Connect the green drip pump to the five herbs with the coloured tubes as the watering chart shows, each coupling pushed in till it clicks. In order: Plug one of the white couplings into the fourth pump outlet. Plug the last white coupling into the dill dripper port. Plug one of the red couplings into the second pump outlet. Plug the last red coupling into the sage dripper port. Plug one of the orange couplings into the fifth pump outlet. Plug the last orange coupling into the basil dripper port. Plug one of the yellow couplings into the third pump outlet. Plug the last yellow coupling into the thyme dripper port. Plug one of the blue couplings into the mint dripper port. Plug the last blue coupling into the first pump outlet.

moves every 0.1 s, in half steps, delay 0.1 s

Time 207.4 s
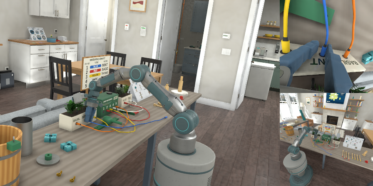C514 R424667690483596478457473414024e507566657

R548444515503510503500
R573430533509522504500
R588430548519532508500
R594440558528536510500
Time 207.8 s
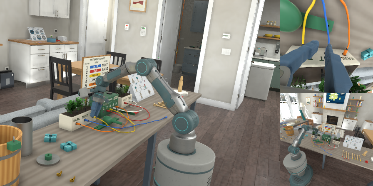C514 R437656696477596487446476419024e520551654

R595450562536540512500
R594454566540542513500
R596458566539542517500
R600462567534540524500
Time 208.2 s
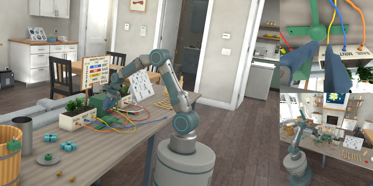C514 R457646709468593520426489434024e538535645

R604468568525538526500
R610472569517538524500
R611478570510540519500
R616484569505540515500
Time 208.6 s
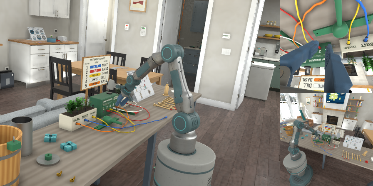C514 R479641723461583541413482455024e553529641

R618490569502542511500
R622494568498542508500
R624500569494542507500
R626506567492542507500
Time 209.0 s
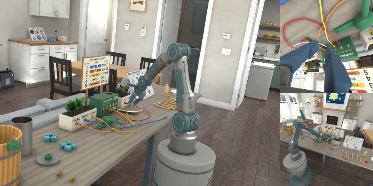C514 R503640737469581550405474482024e560527642

R624512567489542504500
R623518564485542501500
R623524562482540500500
R622528558478540499500
